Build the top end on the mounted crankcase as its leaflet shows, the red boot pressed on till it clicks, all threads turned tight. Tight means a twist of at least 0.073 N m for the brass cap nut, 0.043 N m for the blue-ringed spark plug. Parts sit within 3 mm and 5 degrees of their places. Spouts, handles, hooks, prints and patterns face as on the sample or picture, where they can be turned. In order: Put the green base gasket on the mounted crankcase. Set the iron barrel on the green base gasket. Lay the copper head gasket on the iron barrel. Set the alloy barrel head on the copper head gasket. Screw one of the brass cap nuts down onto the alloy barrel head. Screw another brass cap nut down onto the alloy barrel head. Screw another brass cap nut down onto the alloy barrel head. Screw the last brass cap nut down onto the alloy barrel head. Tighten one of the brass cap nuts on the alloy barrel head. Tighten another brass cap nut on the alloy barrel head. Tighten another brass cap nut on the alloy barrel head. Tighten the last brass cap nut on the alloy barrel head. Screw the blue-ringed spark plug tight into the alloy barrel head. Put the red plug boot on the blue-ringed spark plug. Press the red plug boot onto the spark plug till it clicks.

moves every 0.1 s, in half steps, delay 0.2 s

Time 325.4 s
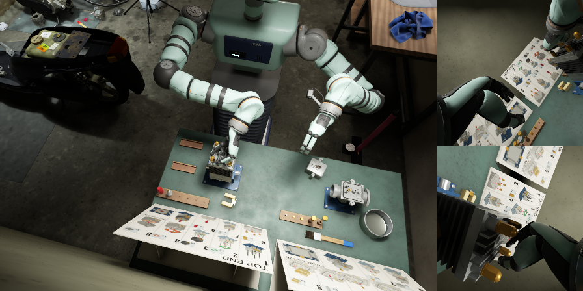C562 R495692340419554479525500403012t512522604i513557606m505536562e457660402 L567681345478590463546543578037t512486605i517436605m504436606e640698402

R494496508500464500500
R494498508499464498500
R496498506499462498500
R496496506500462500500
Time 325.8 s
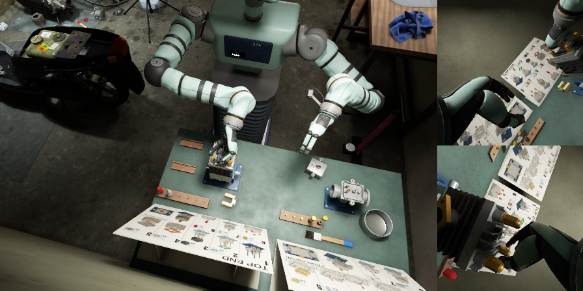C562 R495691340425554462546500411012t512522604i513557606m505536563e449660404 L566681345478590463546543578037t512486605i517436605m504436606e640698402

R494496506500464500500
R494498506500464500500
R494496506500462500500
R494496506500462500500
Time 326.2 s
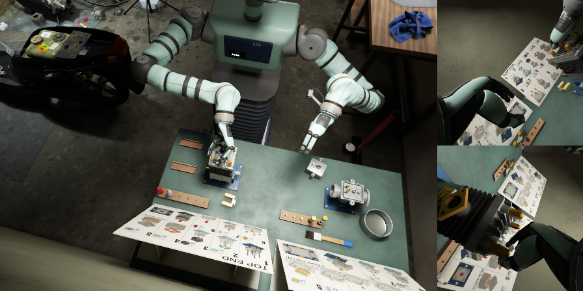C562 R494691341439554442569500427012t512522604i513557606m505536563e438661408 L567681345478590463546543578037t512486605i517436605m504436606e640698402

R493496505499464498500
R495498504499464498500
R495498504500462500500
R493498505500462500500e468492528
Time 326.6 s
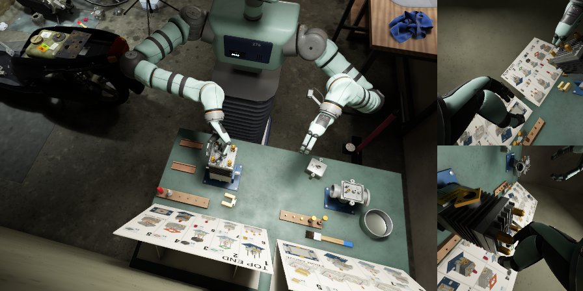C562 R494691341458554427586500450012t512522604i513557606m505536563e427662415 L566681345478590463546543578037t512486605i517436605m504436606e640698402

R493496505500462500500e473484526
R495498504502462499500e477480525
R495498504502462499500
R496496506499462498500
